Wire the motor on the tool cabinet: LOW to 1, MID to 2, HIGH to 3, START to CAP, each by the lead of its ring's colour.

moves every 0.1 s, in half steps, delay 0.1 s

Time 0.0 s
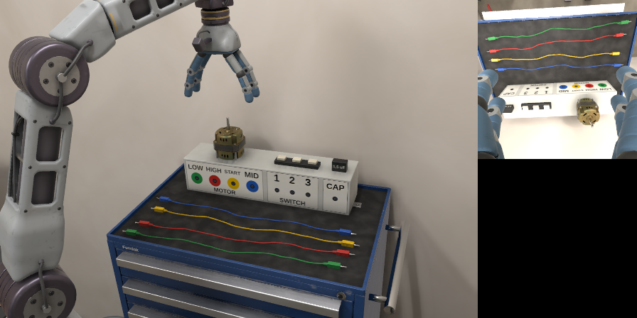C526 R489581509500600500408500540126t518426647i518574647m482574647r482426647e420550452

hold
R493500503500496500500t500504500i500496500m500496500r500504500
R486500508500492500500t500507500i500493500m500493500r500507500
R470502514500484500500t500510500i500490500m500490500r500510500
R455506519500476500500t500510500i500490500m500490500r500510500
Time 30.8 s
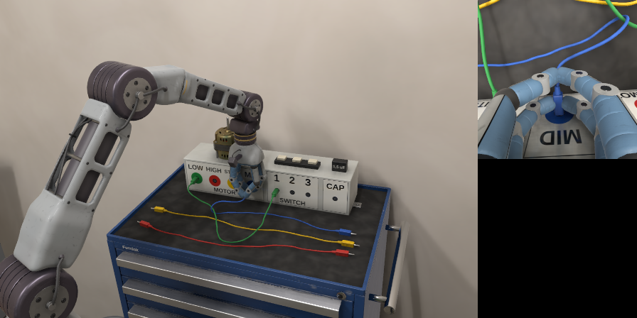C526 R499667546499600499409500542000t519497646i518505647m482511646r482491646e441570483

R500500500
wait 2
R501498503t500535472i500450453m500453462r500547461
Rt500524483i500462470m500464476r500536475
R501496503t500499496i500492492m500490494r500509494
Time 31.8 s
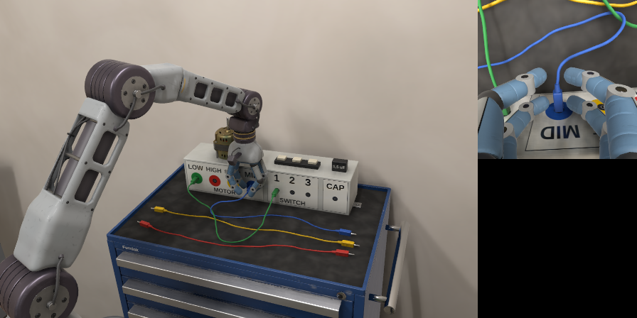C526 R499663545500600500410500543031t519477647i518523646m482524647r482476647e440567480

R544466445500536500500i500503500m500502500r500498500
R561474442500550500500r500502500
R568486446500558500500i500499500
R572492451500562500500m500499500
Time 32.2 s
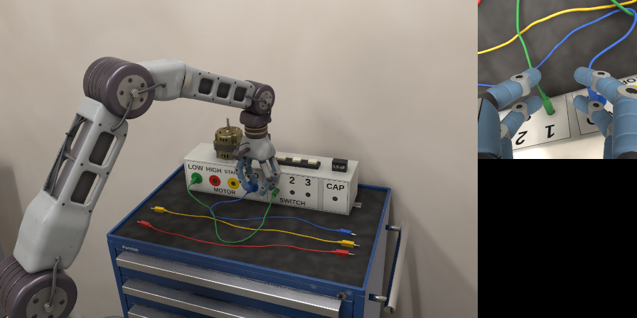C526 R511657534500600500429500571036t519475647i518526646m482526647r482474647e444566474

R571498455500566500500
R572502461498568499500
R573504463498566499500
R575508465500566500500
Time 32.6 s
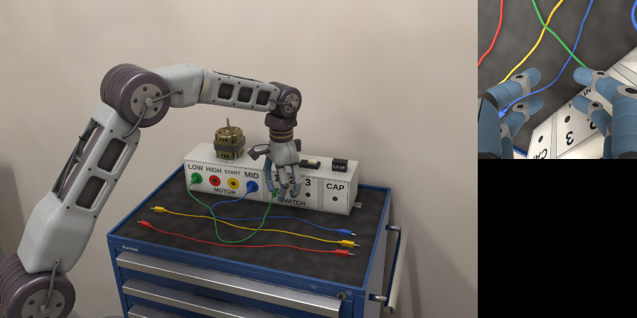C526 R525657526500600500465500594035t519475647i518526646m482526647r482474647e450569472

R576508463500566500500
R580514461498564499500
R583518463498560499500
R580526463500552500500
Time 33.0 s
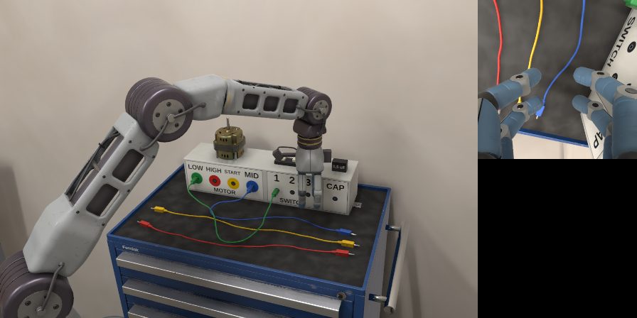C526 R544660517500600500518500598035t519475647i518526646m482526647r482474647e464579471

R572530465500542500500
R552530474501526498500
R531524484
R512512493498502499500
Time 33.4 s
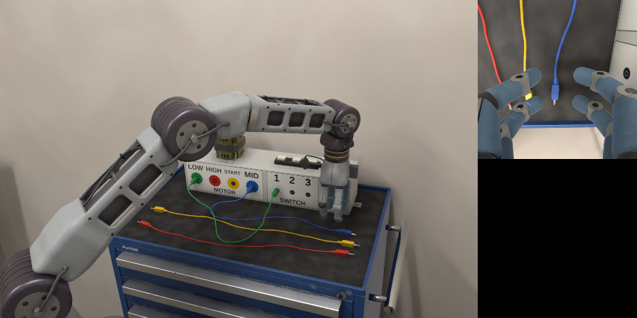C526 R555666511500600501538500592035t519475647i518526646m482526647r482474647e472588470

R504506498
hold
hold
R500518500501506498500t500502500i500499500m500498500r500502500
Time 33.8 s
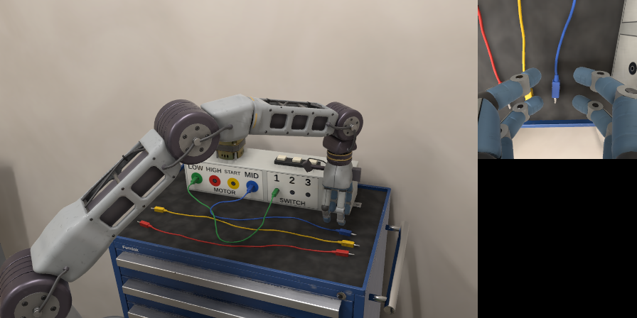C526 R556666511500600500539501592035t519475647i518526646m482526647r482474647e473588470

R503536499500512500500t500505500i500496500m500495500r500505500
R503542499500512500500m500495500r500505500
R503538499500508500500t500505500i500496500m500495500r500505500
R501526498t500505500i500496500m500495500r500505500
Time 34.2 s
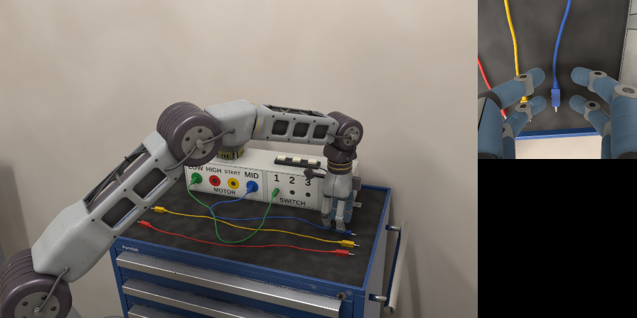C526 R556673511500600500545500589027t519480646i518523646m482521647r482479647e474590470

R500518500t500505500i500496500m500495500r500505500
R500508500t500505500i500496500m500495500r500505500
Rt500505500i500496500m500495500r500505500
Rt500505500i500496500m500495500r500505500
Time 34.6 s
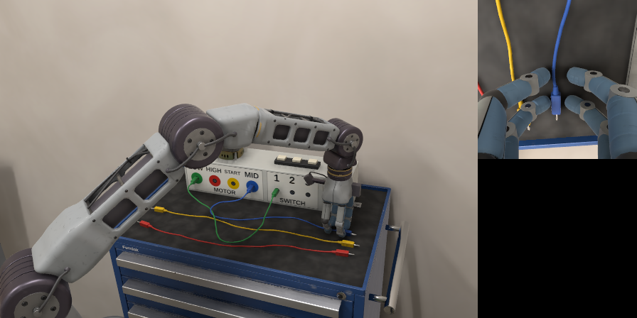C526 R556677511500600500546500589017t519486646i518518646m482516647r482484647e474591471

Rt500505500i500496500m500495500r500505500
R500500500t500505500i500496500m500495500r500506500
Rt500505500i500496500m500500499r500501499
Rt500505500i500496500m500500499r500500499
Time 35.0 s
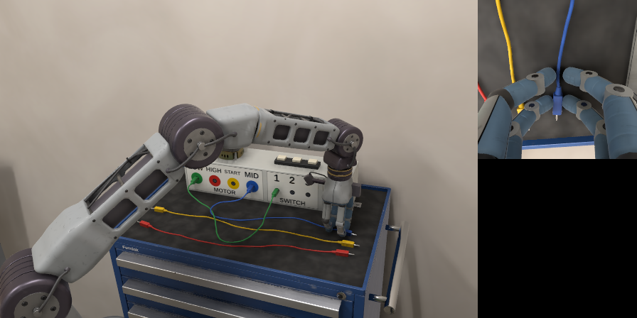C526 R556677511500600500546500589006t519492647i518514646m482513647r482488648e474591471

Ri500496500
Rt500503500i500496500
Rt500504500i500495500
Ri500495500
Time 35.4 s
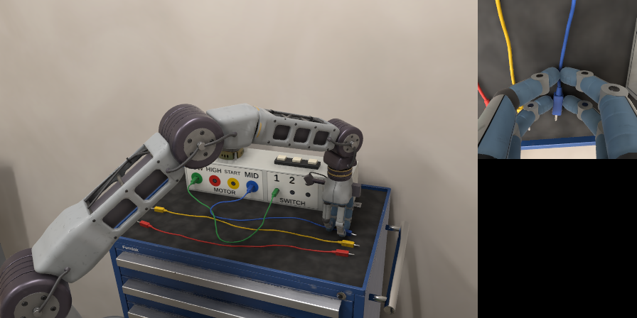C526 R556677511500600500546500589000t519496647i518510647m482514647r482487647e474591471

Ri500494500
Ri500493499
Ri500492499
Rt500504498i500495497m500498499r500503499
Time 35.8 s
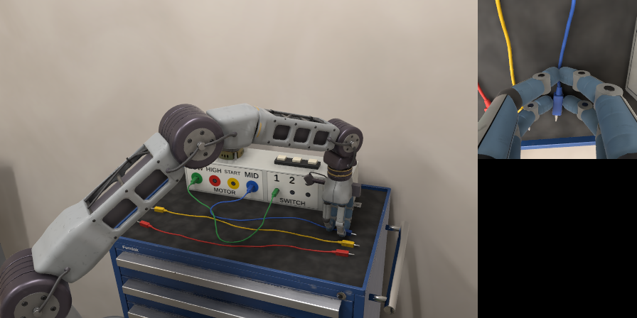C526 R556677511500600500546500589000t519497648i518508648m482514647r482487647e474591471

Rt500519489i500473484m500476488r500524488
Rt500532478i500457466m500459473r500541472
Rt500538469i500449453m500452461r500548460
Rr500547461
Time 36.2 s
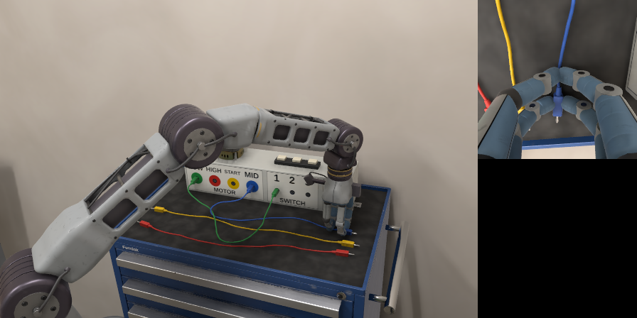C526 R556677511500600500546500589000t519498647i518508648m482511645r482490645e474591471

Rt499536471
R497490501500498500500r500546462
R494476501500494500500
R478468505500476500500
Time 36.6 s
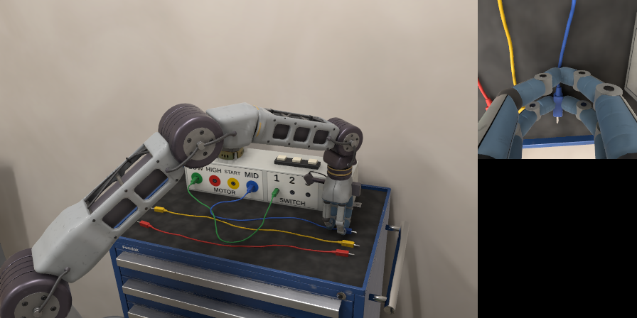C526 R556675511500600500545500589000t519499646i518508648m482511645r482490645e474591471

R459468509500454500500
R449472510500440500500
R451480509502434501500
R454488509502434501500
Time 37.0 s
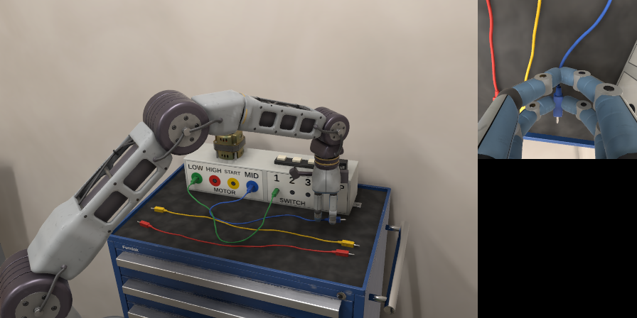C526 R546669512500600500505500600000t518499646i518508648m482511645r482490645e466581470

R457492508500434500500
R460494510500434500500
R463494510499434502500
R464496512499434502500
